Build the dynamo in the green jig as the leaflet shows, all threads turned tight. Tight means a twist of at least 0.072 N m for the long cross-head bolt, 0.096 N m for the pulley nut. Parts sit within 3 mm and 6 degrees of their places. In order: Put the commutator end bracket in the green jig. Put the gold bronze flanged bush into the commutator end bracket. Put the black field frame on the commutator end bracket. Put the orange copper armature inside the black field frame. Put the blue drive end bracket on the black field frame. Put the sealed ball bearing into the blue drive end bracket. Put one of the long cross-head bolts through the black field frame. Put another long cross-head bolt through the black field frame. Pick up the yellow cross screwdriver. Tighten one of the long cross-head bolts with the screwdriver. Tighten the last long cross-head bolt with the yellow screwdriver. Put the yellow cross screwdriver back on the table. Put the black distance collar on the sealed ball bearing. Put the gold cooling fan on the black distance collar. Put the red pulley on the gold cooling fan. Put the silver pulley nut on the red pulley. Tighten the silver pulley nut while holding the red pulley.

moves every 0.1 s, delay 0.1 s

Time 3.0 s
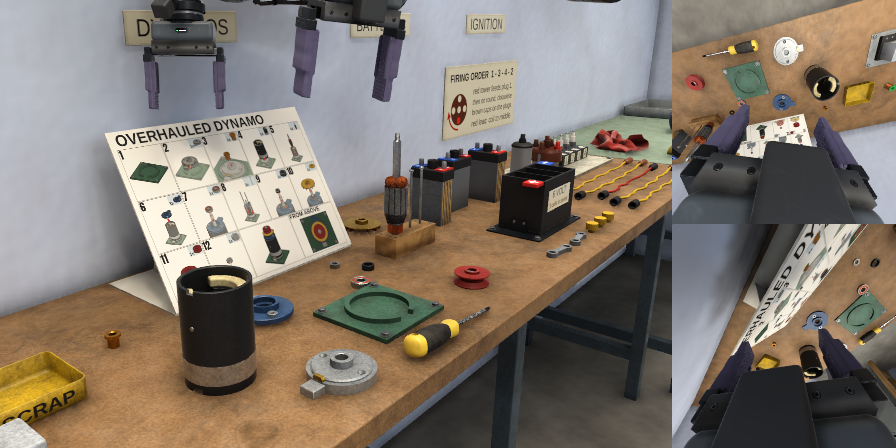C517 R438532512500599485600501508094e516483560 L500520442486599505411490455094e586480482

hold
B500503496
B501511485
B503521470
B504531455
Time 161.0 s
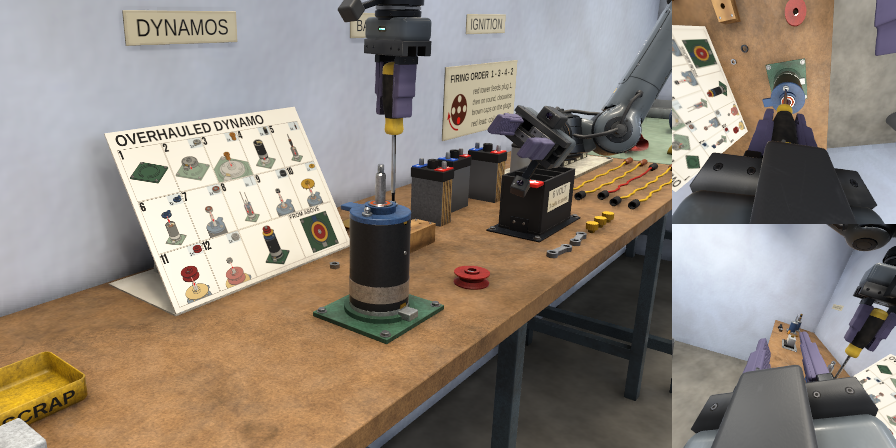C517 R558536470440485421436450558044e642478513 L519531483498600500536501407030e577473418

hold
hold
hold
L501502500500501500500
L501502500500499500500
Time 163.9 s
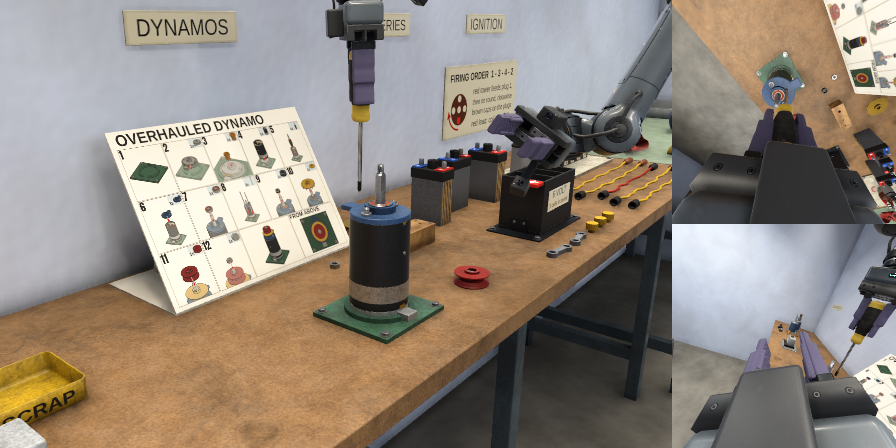C517 R558536470440485421436450558044e642478513 L507526478503600499478501598030e574470422

L499500491500446500500
L500500492499447500500
L501500492499447500500
L502500492500447500500
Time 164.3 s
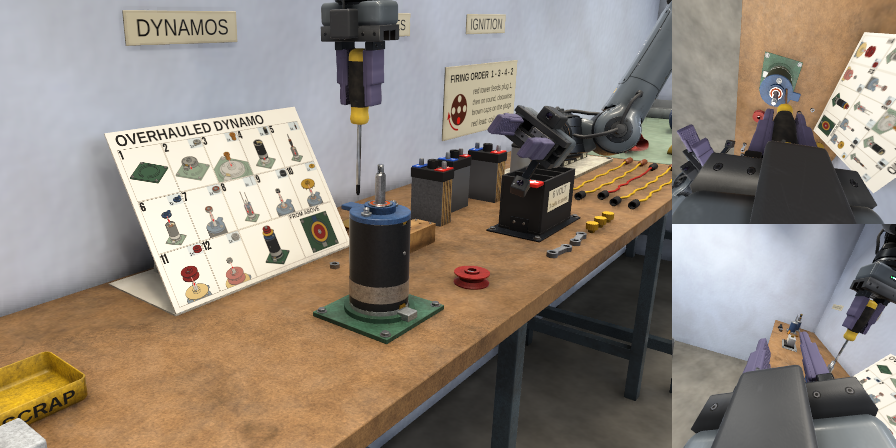C517 R558536470440485421436450558044e642478513 L507526474502600502409501541030e572468424

L504501492500449500500e501502498
L504501493499453500500e502505493
L504502495499464500500e502505493
L502501497500475500500e503505494
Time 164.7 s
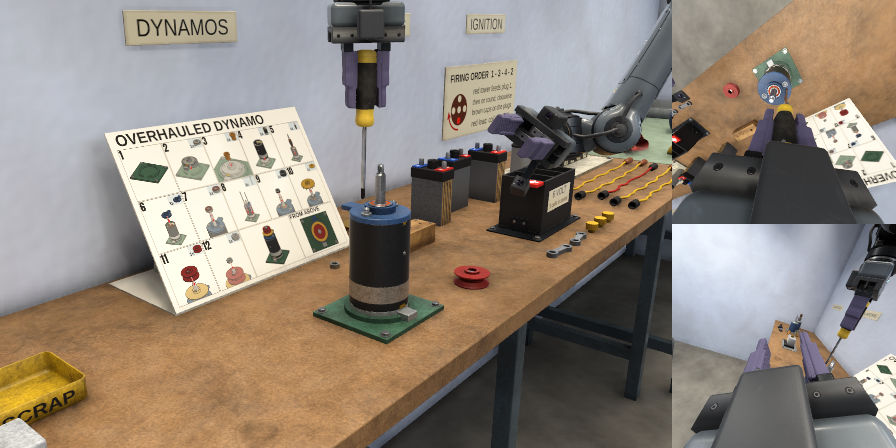C517 R558536470440485421436450558044e642478513 L508526471501600502402501479030e573469423

L501500498500484500500
L501500498500492500500
L501500500500496500500
hold
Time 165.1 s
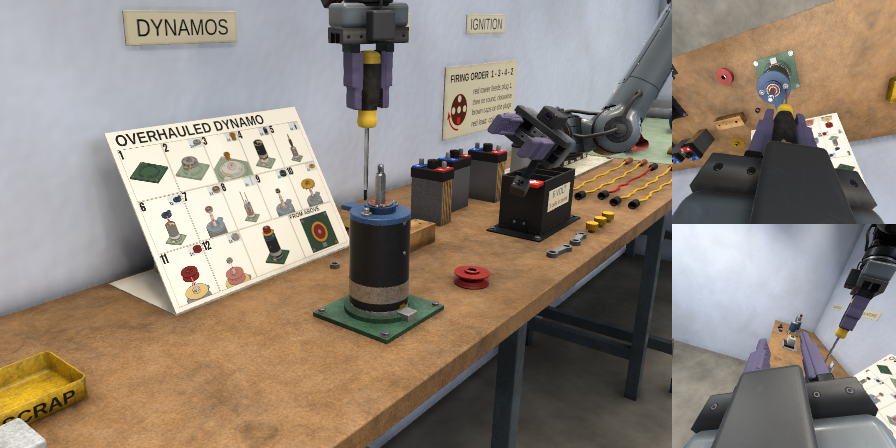C517 R558536470440485421436450558044e642478513 L509527470500600502409501459030e573470422

hold
hold
L500505500501505499500
L500509499501509498500
L500509499501506499500
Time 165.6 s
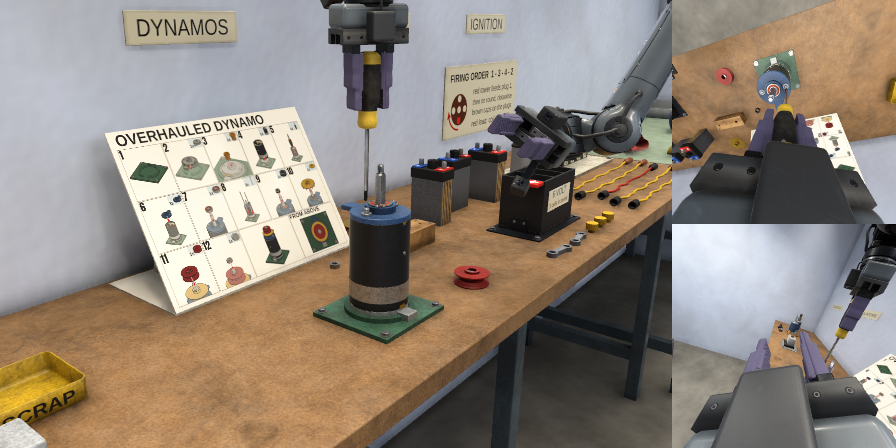C517 R558536470440485421436450558044e642478513 L509528470501600503407502463030e575470423

L500505500501506500500
L500504500500524500500
L501504499500544500500
L501503499500553500500
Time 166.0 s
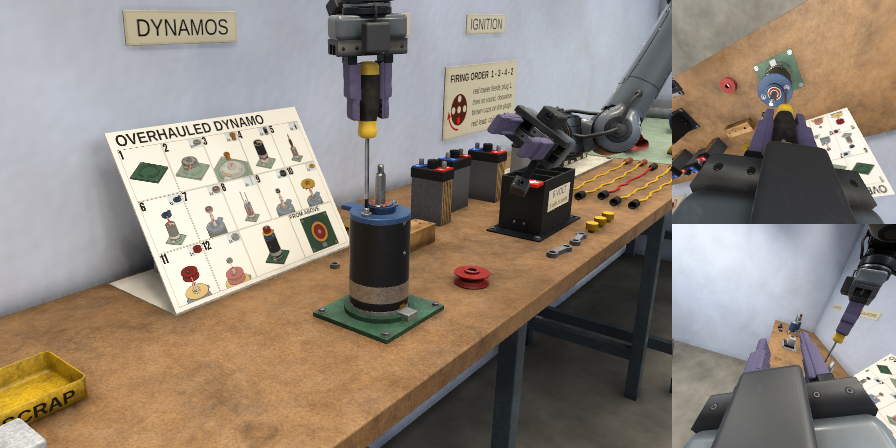C517 R558536470440485421436450558044e642478513 L509530470503600503401503490030e576472421

L501503499500555500500
L501503498500555501500
L501503498500556501500
L500503498500556501500
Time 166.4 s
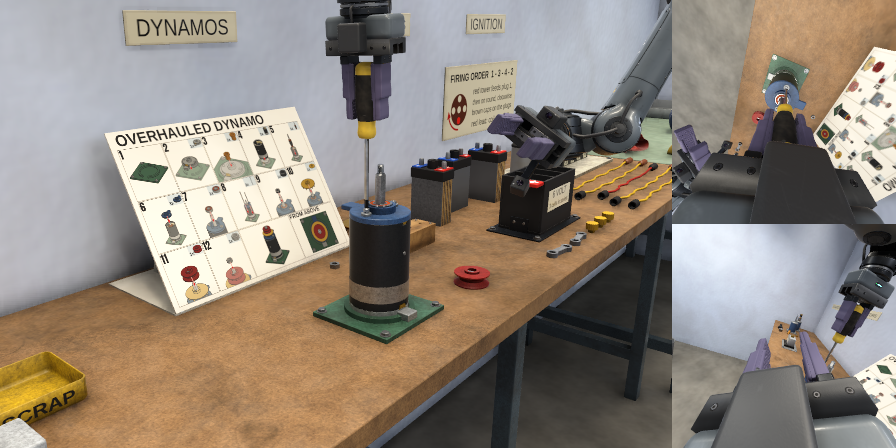C517 R558536470440485421436450558044e642478513 L509530470504600501426503567030e577474417

L500503499500555500500
L500503499500556501500
L500503499500556501500
L499503499500555500500
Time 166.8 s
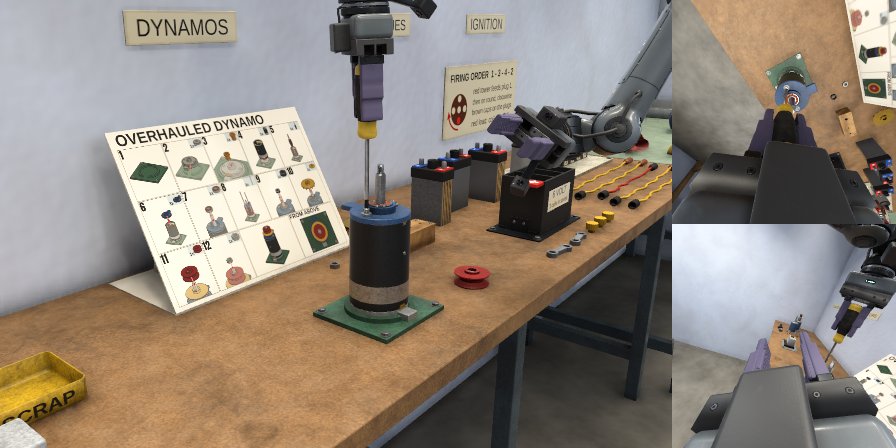C517 R558536470440485421436450558044e642478513 L509530470503600497501503600030e578475414

L499503499500555500500
L499503499500556501500
L500503499501556501500
L499503500501555501500
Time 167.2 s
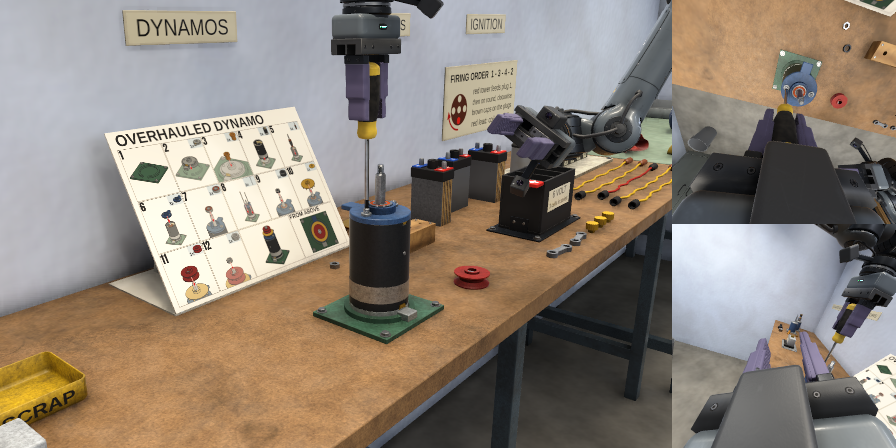C517 R558536470440485421436450558044e642478513 L509530470500600496575502566030e578476413

L499503500500555501500
L499503501500556501500
L500503500501556500500
L500503500501555500500
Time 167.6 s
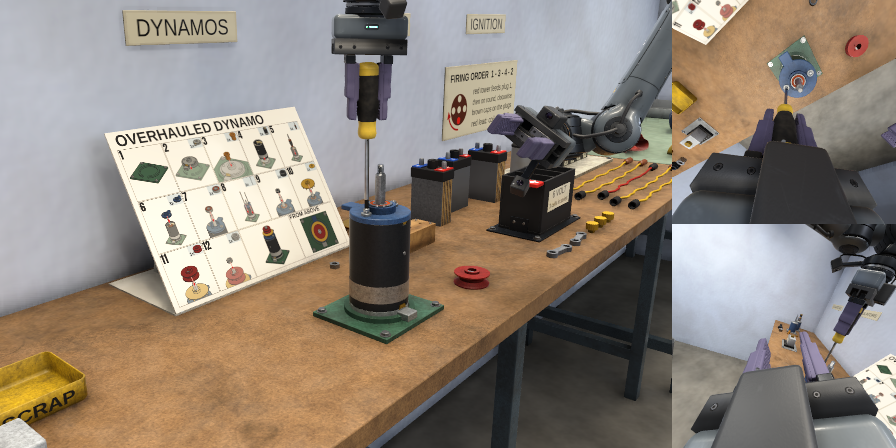C517 R558536470440485421436450558044e642478513 L509530470498600497600502499030e577475412

L500503501501555501500
L500503501500556500500
L501503501500556500500
L501503501501556500500
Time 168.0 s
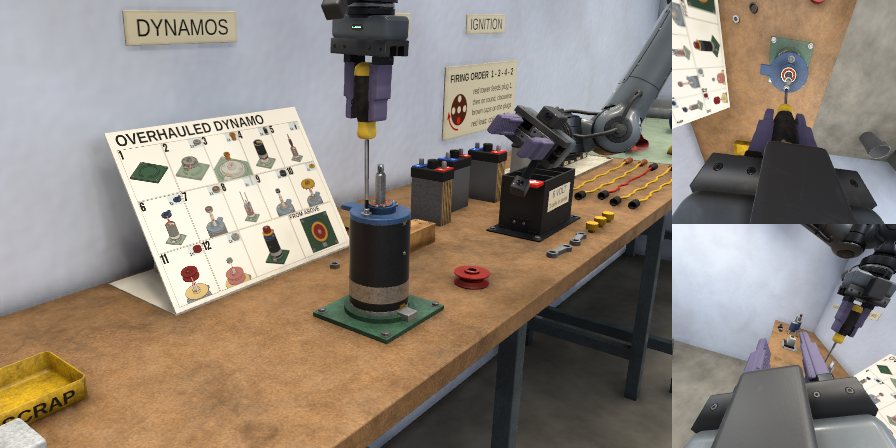C517 R558536470440485421436450558044e642478513 L508530470497600500557502418030e572473413

L501503500501555500500
L502503500501555500500e487493498
L502503500501556500500e494497498
L502503500500556500500e500500500
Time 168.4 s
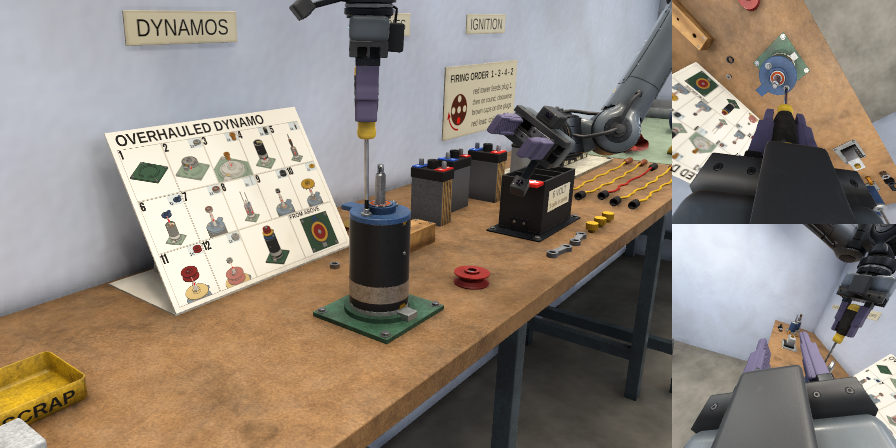C517 R558536470440485421436450558044e642478513 L508530470498600503478503403030e567470414

L502503500500552500500e501501501
L502503499500532500500
L501503499
L501503499500502500500
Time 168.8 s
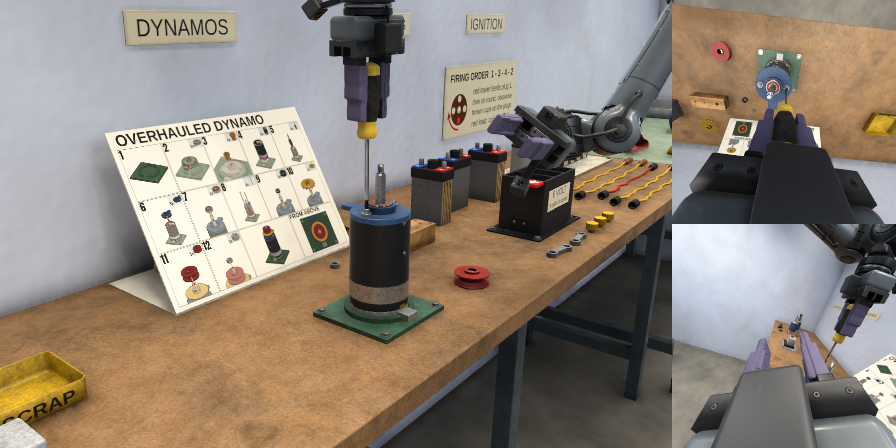C517 R558536470440485421436450558044e642478513 L509530470500600504426503432030e567469414

hold
L501502499500499500500
L500499499500495500500
L500495499500487500500
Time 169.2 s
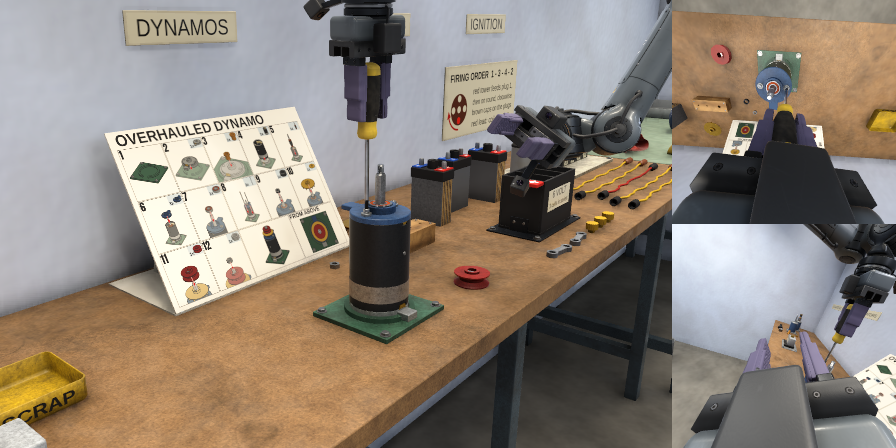C517 R558536470440485421436450558044e642478513 L509530470500600504427503432030e567470414

L500495500500470499500
L500497501500453499500
L499499500499446500500
L499499499499445501500
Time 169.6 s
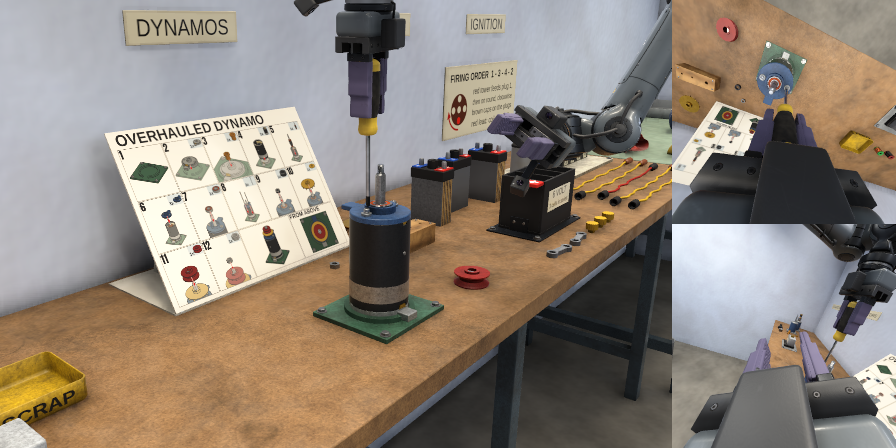C517 R558536470440485421436450558044e642478513 L509529470499600503472503404030e573473415

L499499499500445501500
L500500499500445500500
L500500500500444500500
L499499500500445501500
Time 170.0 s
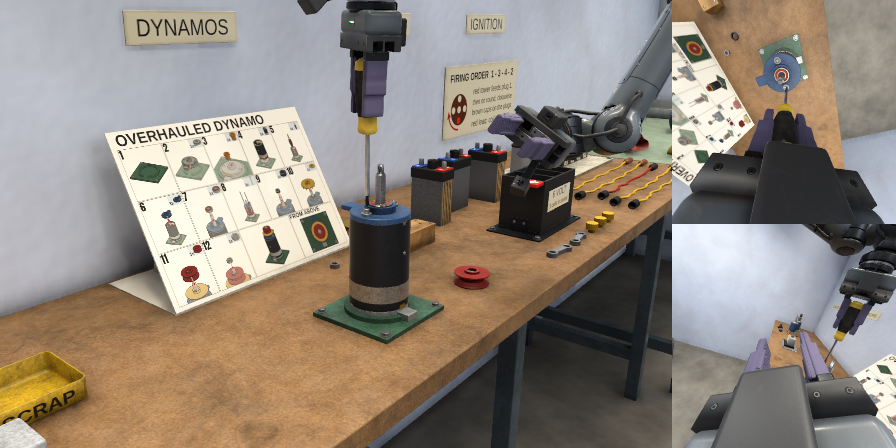C517 R558536470440485421436450558044e642478513 L509529470497600501553502415030e577476413

L500500499500445500500
L500500499500445500500
L500500500500445500500
L500500499500444500500
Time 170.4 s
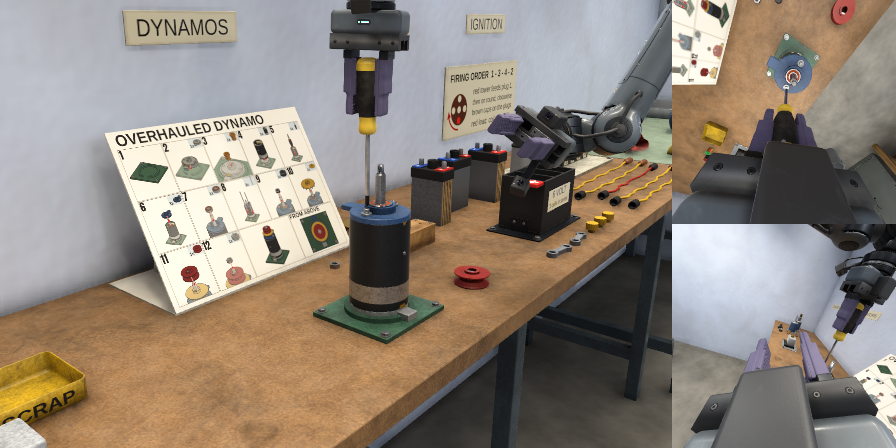C517 R558536470440485421436450558044e642478513 L509529470497600498596502473030e578476412

L500500499500445500500
L500499500499445500500
L501499500499445500500
L501500500500445500500
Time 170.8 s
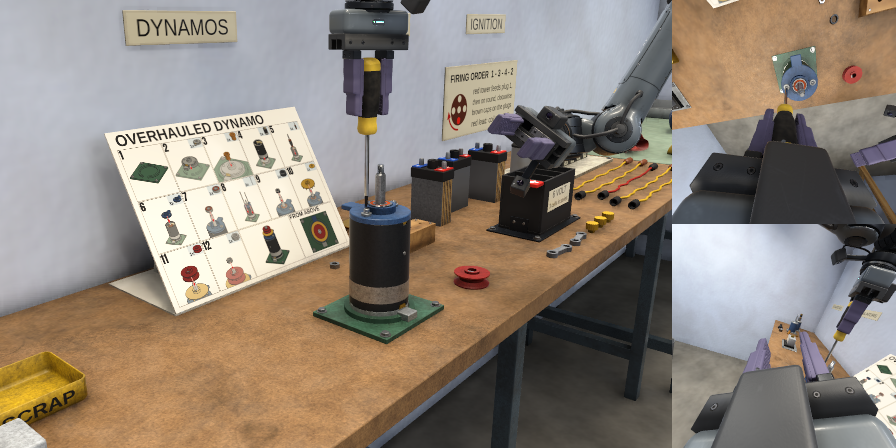C517 R558536470440485421436450558044e642478513 L509529469499600496584503555030e578476413

L501500500500445500500
L501500501500445500500
L500499501500444500500
L500500500500445500500
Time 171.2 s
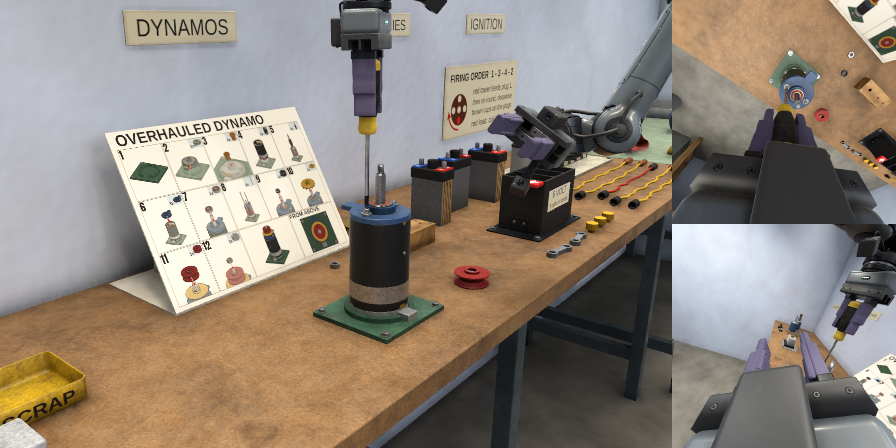C517 R558536470440485421436450558044e642478513 L509529470502600497514503599030e577475415

L500500500500445500500e495493510
L500499501500445500500
L500499502499445500500
L500500501499445500500
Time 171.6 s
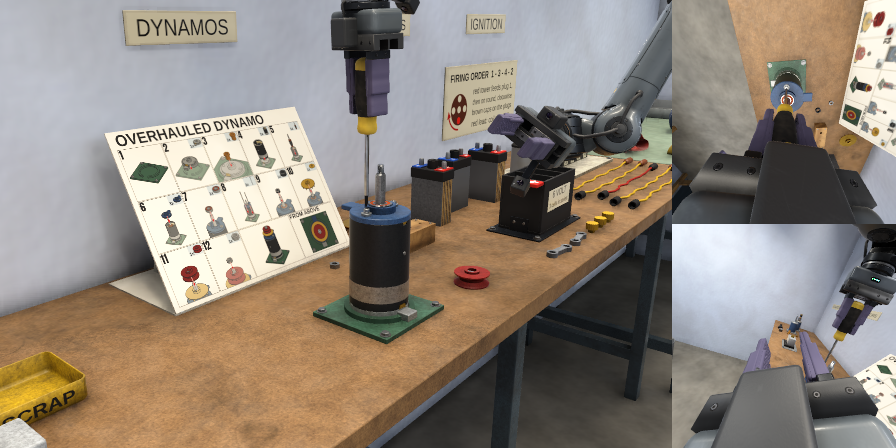C517 R558536470440485421436450558044e642478513 L509529470504600500435502576030e575472419

L500500500500445500500
L500499500500444500500e500497508
L499500500499445500500e502501502
L499500501499445500500e503502499
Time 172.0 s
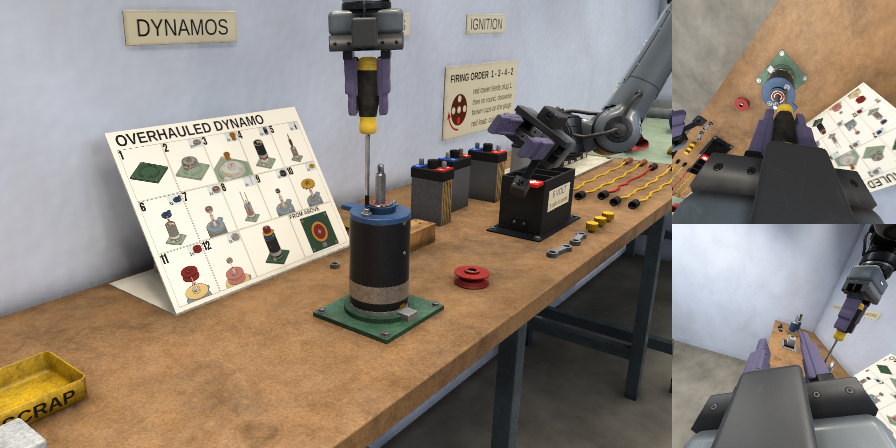C517 R558536470440485421436450558044e642478513 L509529470503600503400503501030e574469423

L500500501500445500500e504502499
L500500500501448500500e503502500
L500500500500468500500
L499499500500489500500
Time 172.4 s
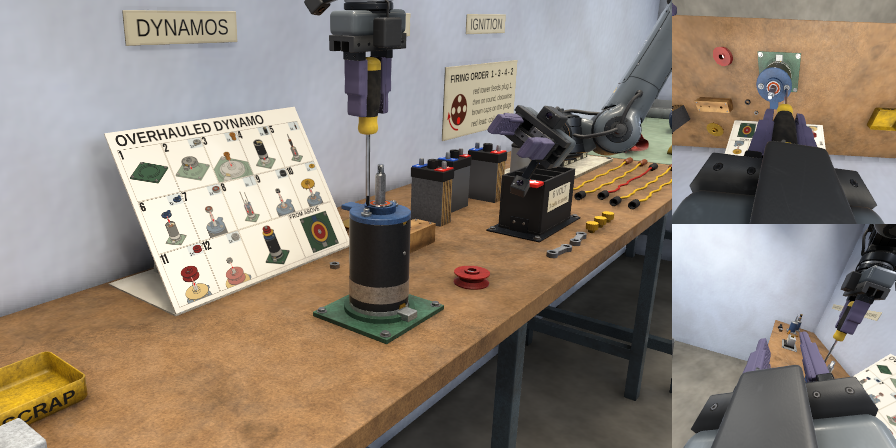C517 R558536470440485421436450558044e642478513 L509529470500600504436503424030e575470424

hold
hold
L501502500
L500503500
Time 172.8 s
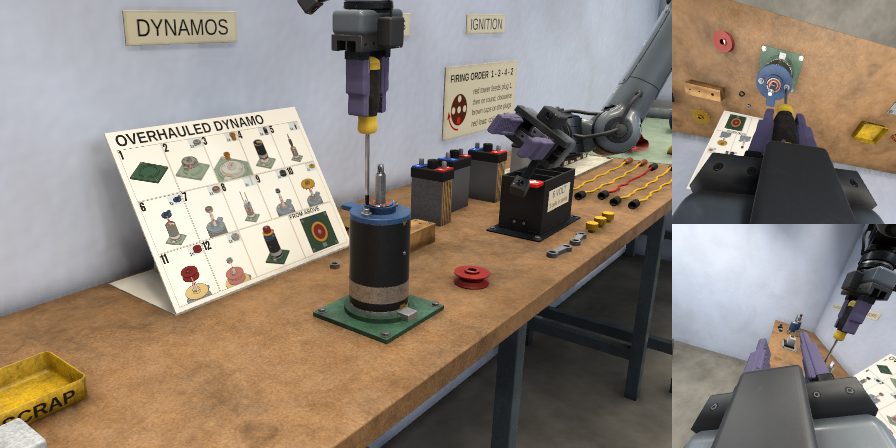C517 R558536470440485421436450558044e642478513 L509529470500600504439503421030e575470424

L500504500
L500505500499504500500
L500504500499524500500
L501504499500545500500
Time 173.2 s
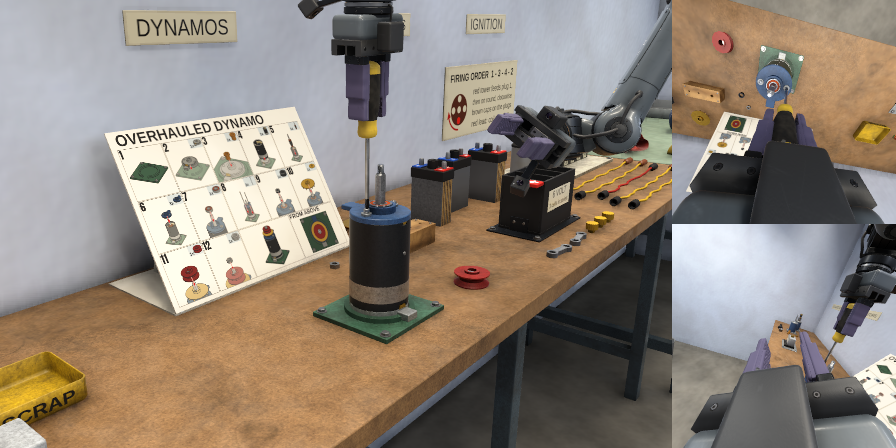C517 R558536470440485421436450558044e642478513 L509530470500600503433503426030e576470424

L502503499500554500500
L502503499500557500500
L501503499499557500500
L501503498500557500500
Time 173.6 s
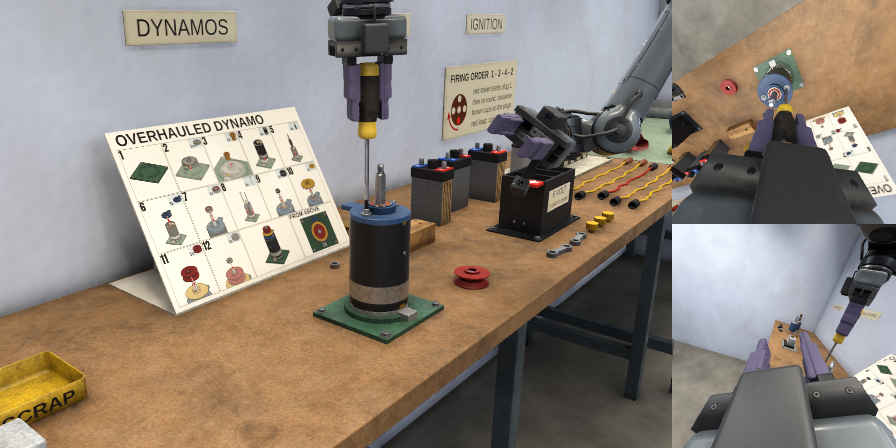C517 R558536470440485421436450558044e642478513 L509530470503600503400503498030e577473419

L501503498500557501500
L501503498500557501500
L500503498500557501500
L500503498500557500500
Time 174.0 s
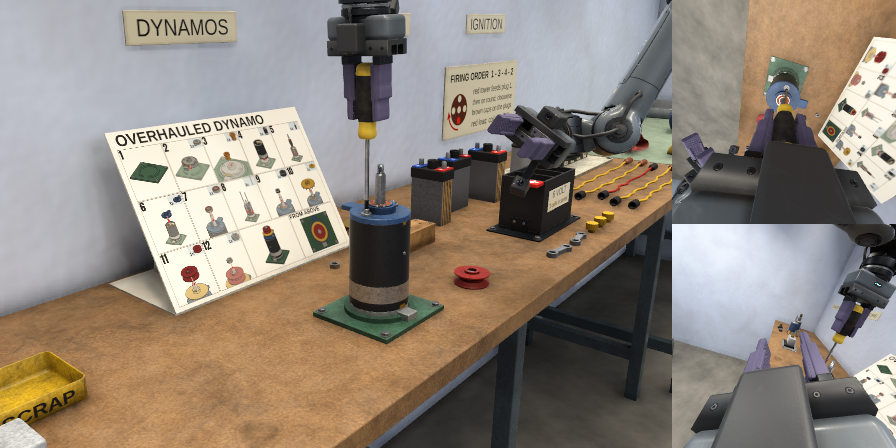C517 R558536470440485421436450558044e642478513 L509530470504600500426503567030e578475416

L500503499500557501500
L500503499500557501500
L500503499500557501500
L499503499500557501500
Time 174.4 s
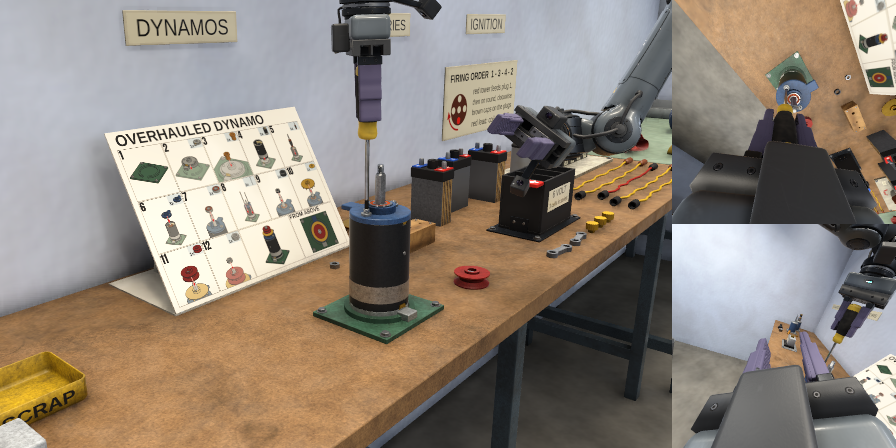C517 R558536470440485421436450558044e642478513 L509531470503600497513502599030e578476414

L499503500500557501500
L499503500500557501500
L500503500500557501500
L499503500500557500500
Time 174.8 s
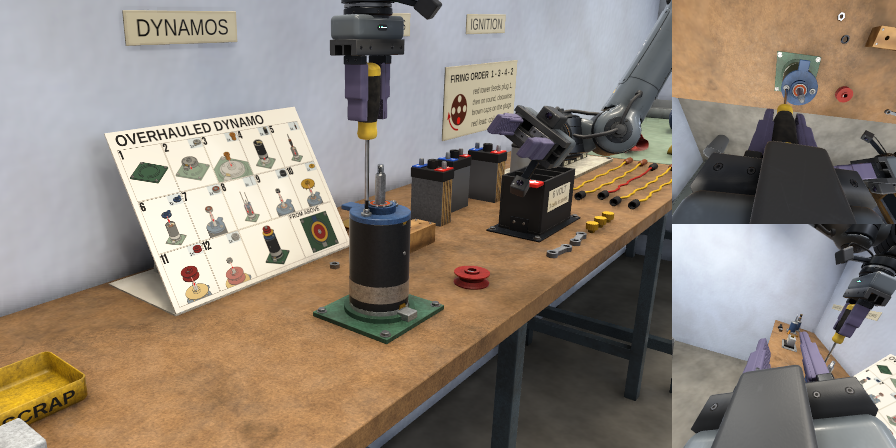C517 R558536470440485421436450558044e642478513 L509531470499600496584503555030e577476413

L499503500500557500500e492496499
L500503500501557500500
L501503500501557501500
L501503501500557501500
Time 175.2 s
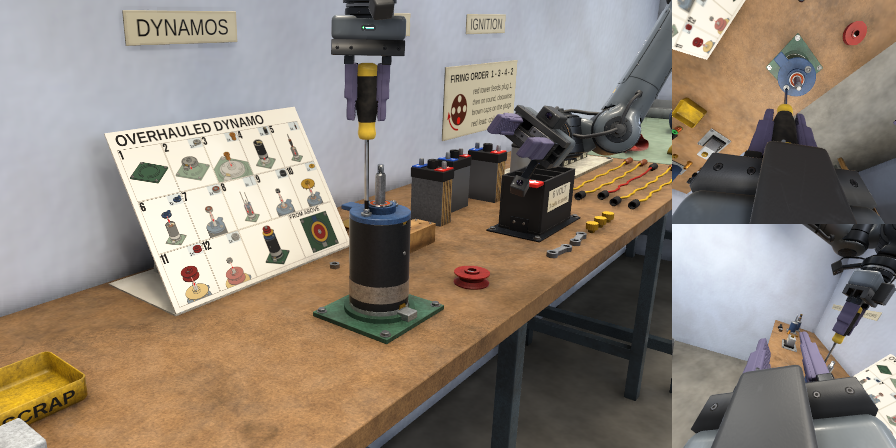C517 R558536470440485421436450558044e642478513 L509531470498600498599502483030e575474413

L500503501500557500500
L500503501500557500500
L501503500501557500500
L502503500501557500500e492496497
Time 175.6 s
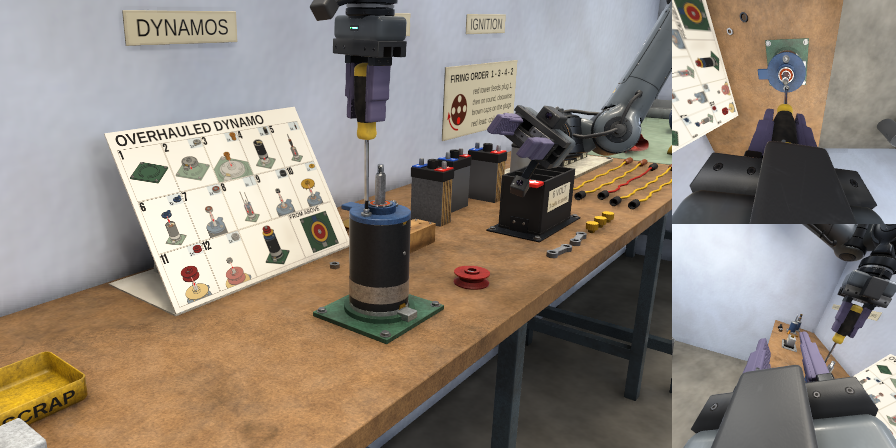C517 R558536470440485421436450558044e642478513 L508531470497600500551502414030e569471413

L502503500500557500500e502502498
L502503500500557501500e502501500
L502503500500557500500e500500501
L502503500500553500500e499499501
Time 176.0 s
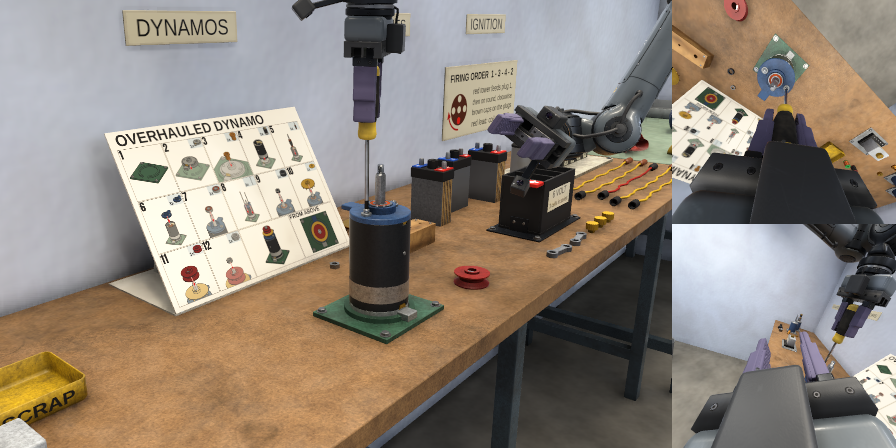C517 R558536470440485421436450558044e642478513 L509531470499600503459503409030e567470414

L502503499500533500500
L501503499500512499500
hold
hold
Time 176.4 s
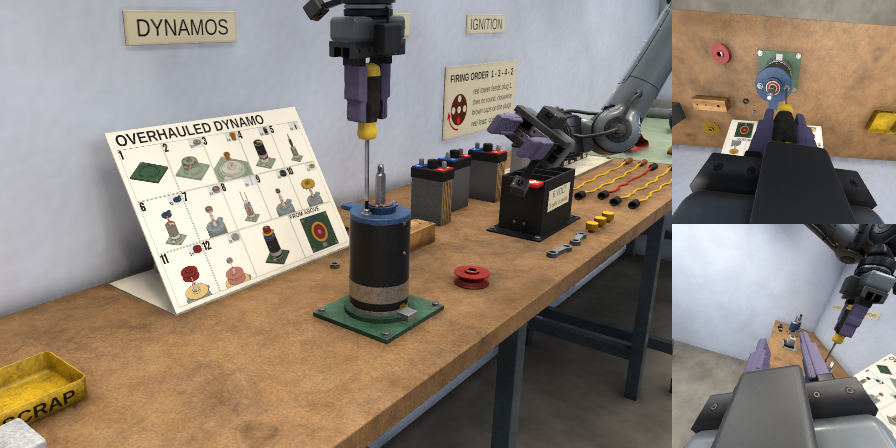C517 R558536470440485421436450558044e642478513 L509531470501600503426503432030e566469414

L501499499500496500500e509506501
L501496499500488500500
L501495500500470500500
L499496500500452500500
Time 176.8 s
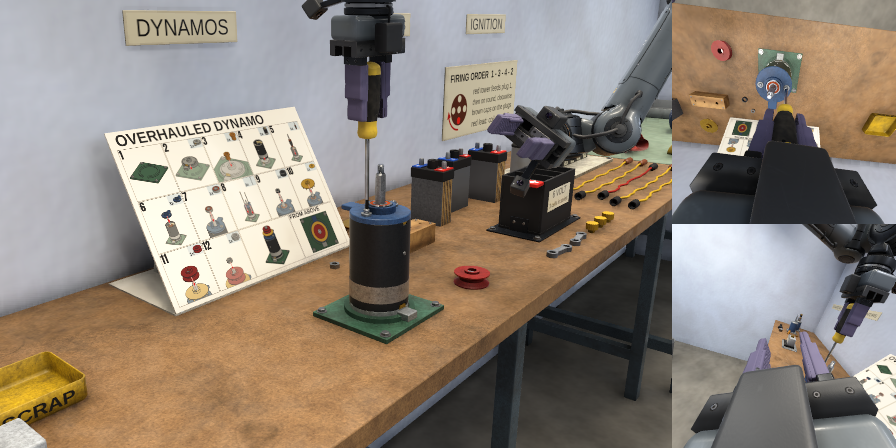C517 R558536470440485421436450558044e642478513 L509530470500600504432503427030e569471415

L499499499500445500500
L500500500500445500500
L500500500500445500500
L499499500500444501500
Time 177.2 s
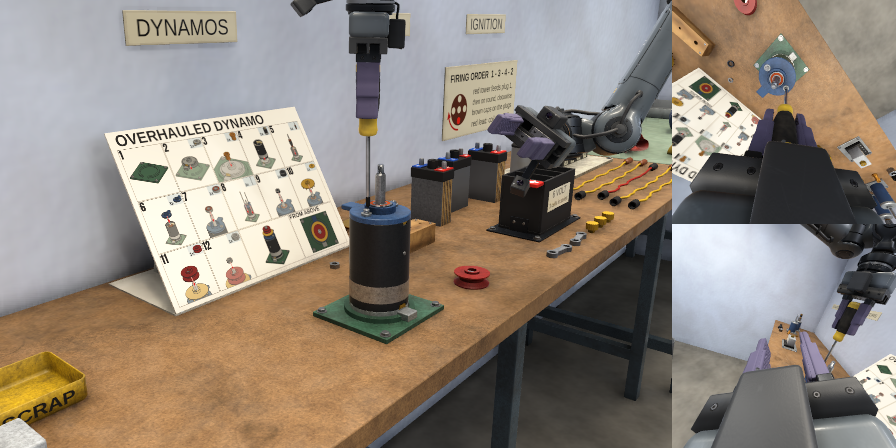C517 R558536470440485421436450558044e642478513 L509529470498600503514503401030e576475413

L499500499499445500500
L499499499500445500500
L500500499500445501500
L501500499500445500500
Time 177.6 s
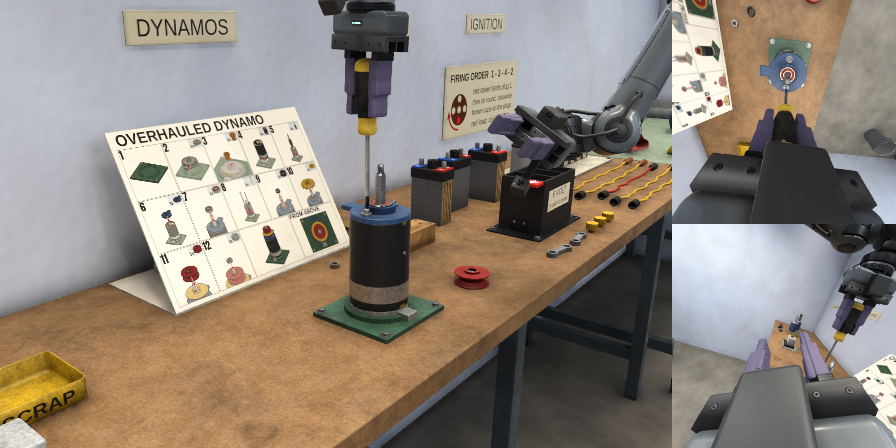C517 R558536470440485421436450558044e642478513 L509529470496600500584503445030e579477412

L500500500500445500500
L500499500500445500500
L500499499500445500500
L500500499500445500500
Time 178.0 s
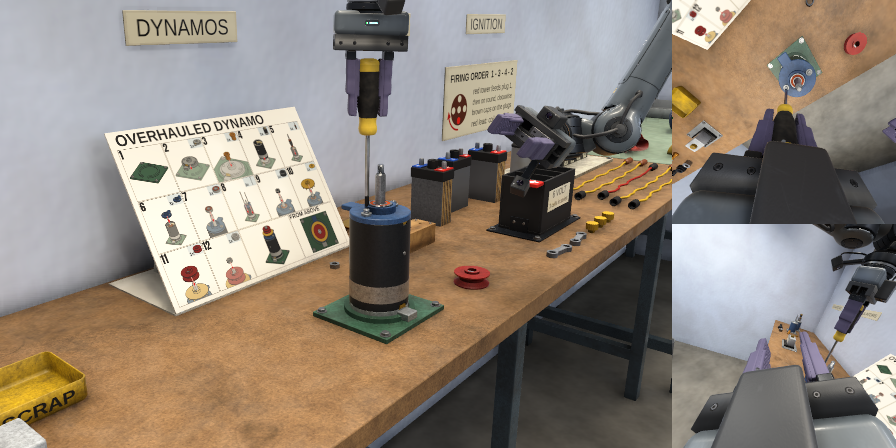C517 R558536470440485421436450558044e642478513 L509529470498600497596503526030e578477412

L500500500500445500500
L501500500500444500500
L501500501500445500500
L501500501499445500500
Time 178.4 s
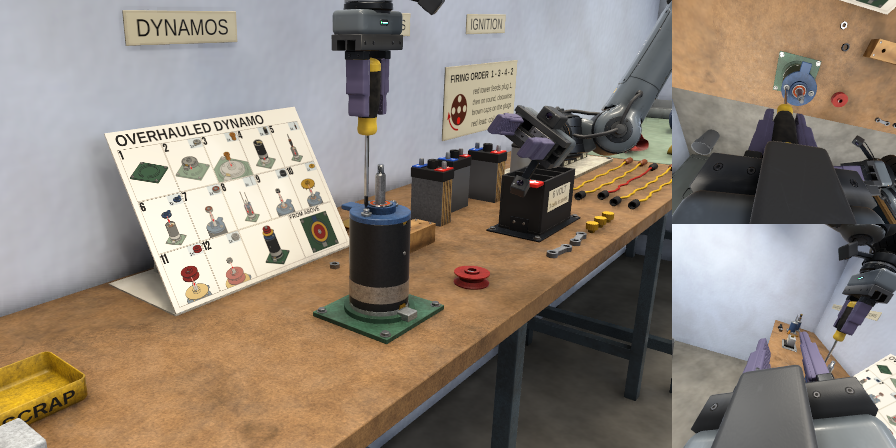C517 R558536470440485421436450558044e642478513 L509529469500600497553502585030e578476413

L500499500499445500500
L500499500500445500500
L500500501500445500500e495493512
L500500501500444500500
